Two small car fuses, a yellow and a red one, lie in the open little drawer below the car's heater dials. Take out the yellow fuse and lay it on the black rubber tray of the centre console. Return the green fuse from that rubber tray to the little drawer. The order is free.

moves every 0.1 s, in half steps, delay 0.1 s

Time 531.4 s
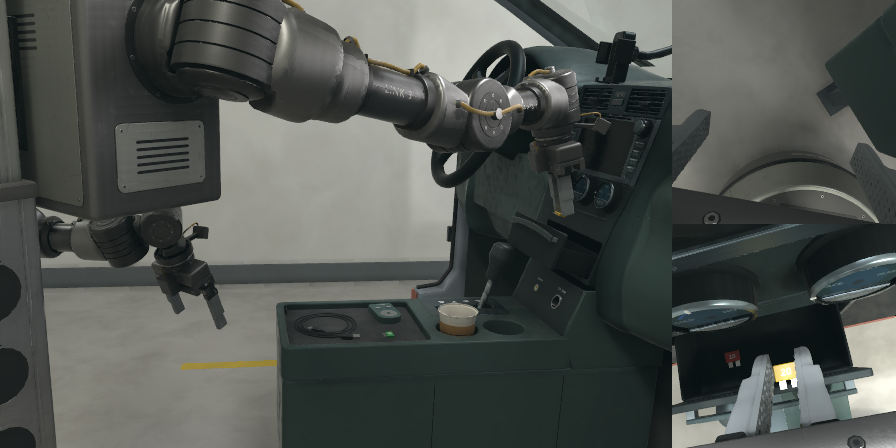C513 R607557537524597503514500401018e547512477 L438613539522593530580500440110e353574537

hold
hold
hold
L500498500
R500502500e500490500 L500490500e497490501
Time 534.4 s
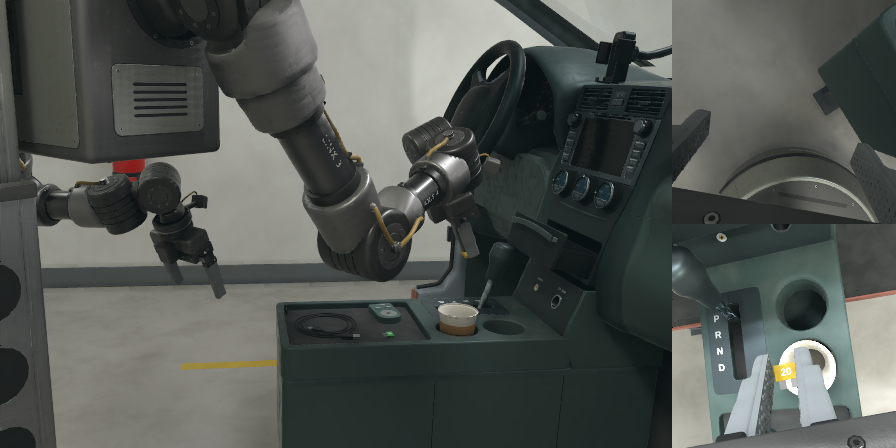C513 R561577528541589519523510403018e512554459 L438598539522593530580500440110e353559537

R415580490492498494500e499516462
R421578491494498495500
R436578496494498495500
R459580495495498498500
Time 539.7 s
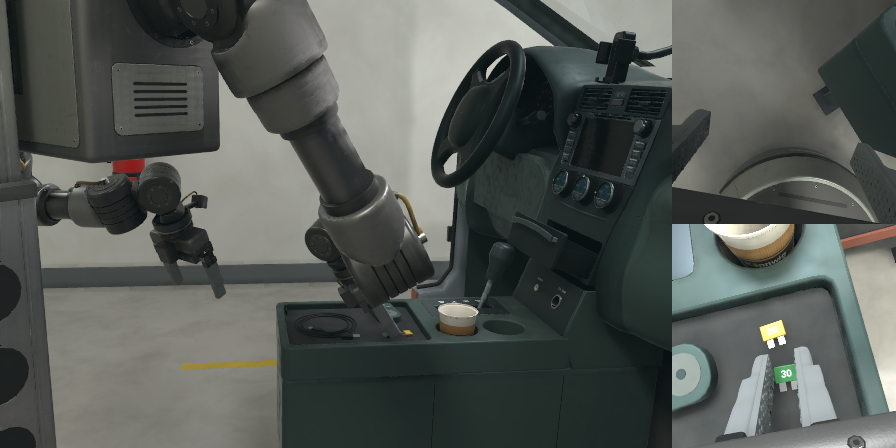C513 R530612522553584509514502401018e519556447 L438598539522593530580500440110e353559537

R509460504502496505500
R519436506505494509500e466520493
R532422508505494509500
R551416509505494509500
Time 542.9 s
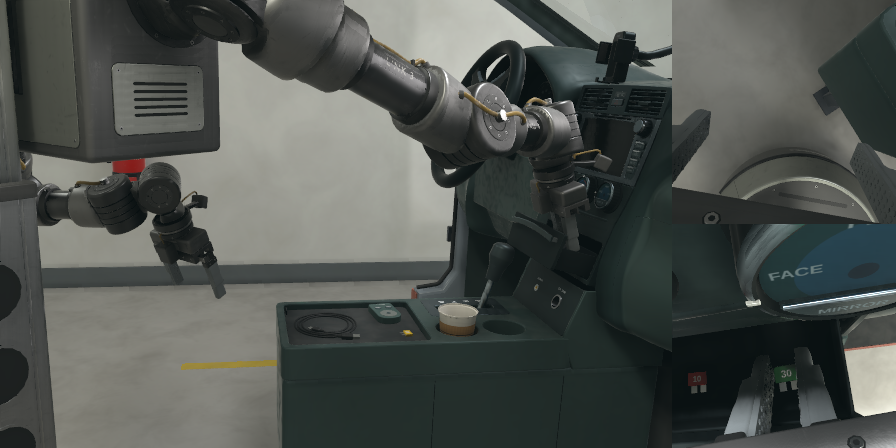C513 R609575533531594511522504403018e546515468 L438599539522593530580500440110e353559537

R505520502
R504514502
hold
hold
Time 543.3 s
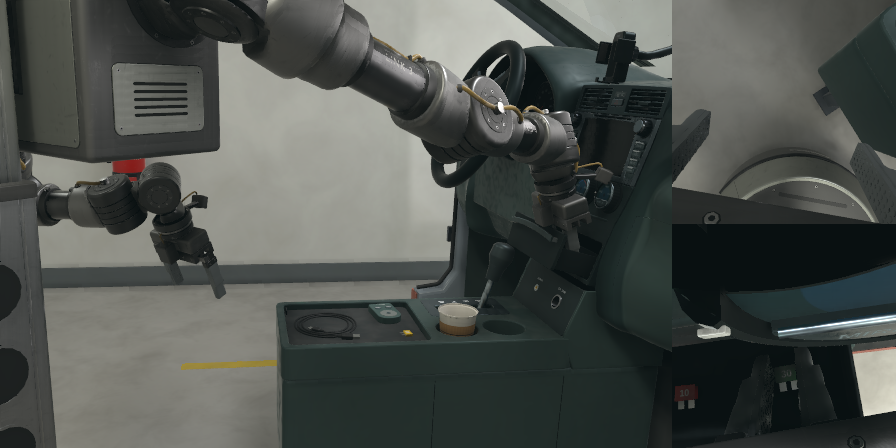C513 R611579534531594511522504403018e546513470 L438599539522593530580500440110e353559537

hold
hold
R500500500500500500510
R500500500500500500508
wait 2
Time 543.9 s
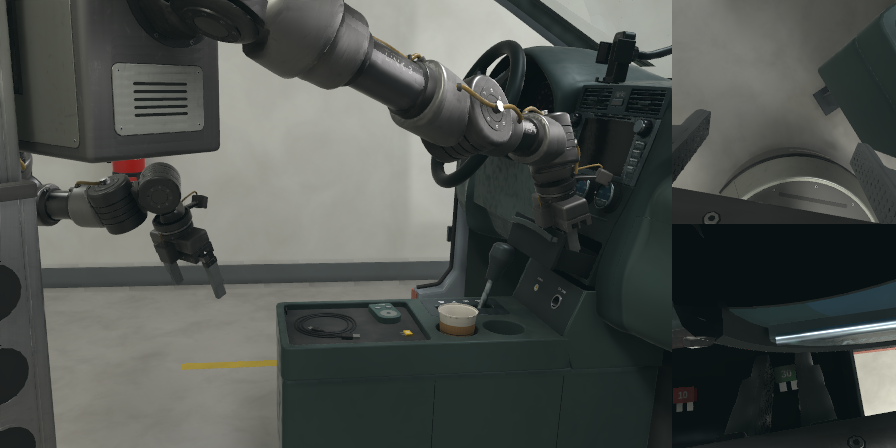C513 R611580534531594511522504403021e546513471 L438599539522593530580500440110e353559537

R497494501
R494482499501500503500
R493468497
R491458496
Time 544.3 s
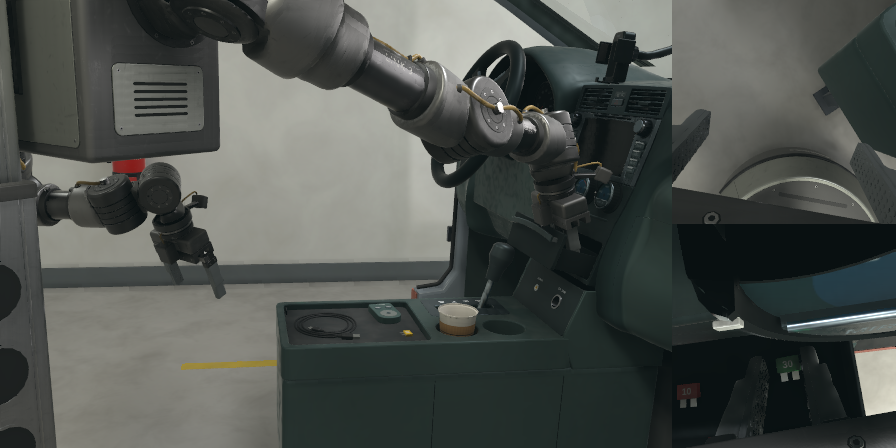C513 R610578534531594512522505403026e546513470 L438599539522593530580500440110e353559537

R485448493
R482438492
R477430492500500500507e499506497
R473424492
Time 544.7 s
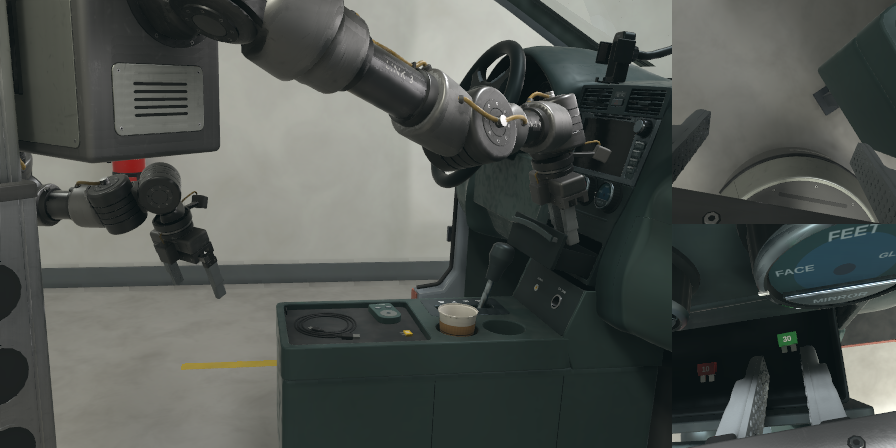C513 R608568533531594512522505403026e546516467 L438599539522593530580500440110e353559537

R470422493500500500534
R466422493
R471440496
R483468499
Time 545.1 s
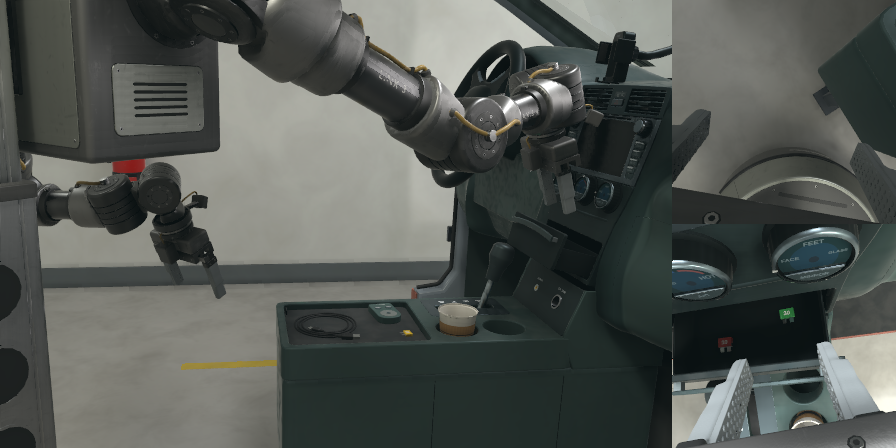C513 R602552531531594512522506403059e543518470 L438599539522593530580500440110e353559537

hold
hold
hold
hold
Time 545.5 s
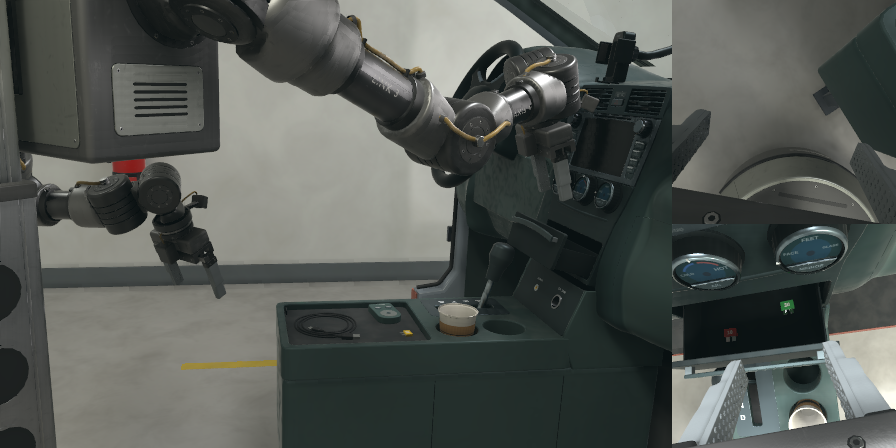C513 R600548531531594512522505403060e541518472 L438599539522593530580500440110e353559537

hold
hold
hold
hold
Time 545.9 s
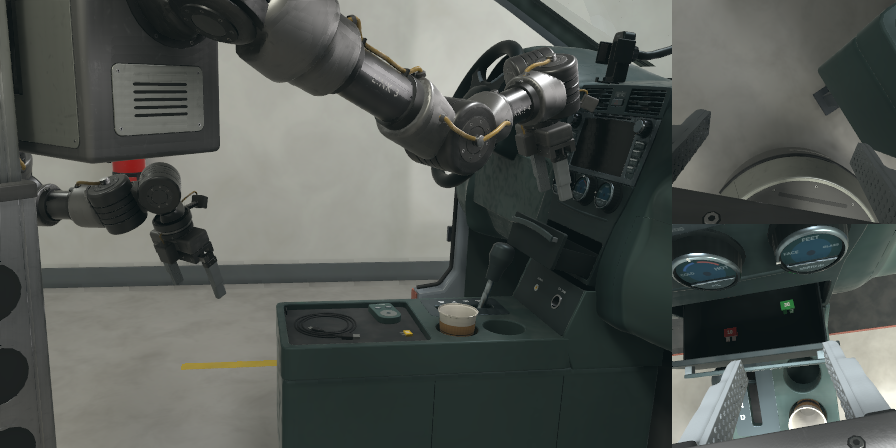C513 R600548531531594512522505403060e541518473 L438599539522593530580500440110e353559537

hold
hold
hold
hold
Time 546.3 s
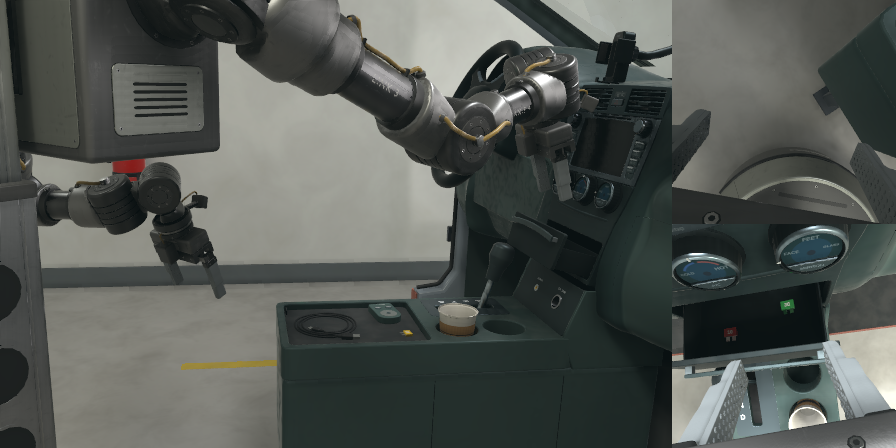C513 R600548531531594512522505403060e541518473 L438599539522593530580500440110e353559537

done
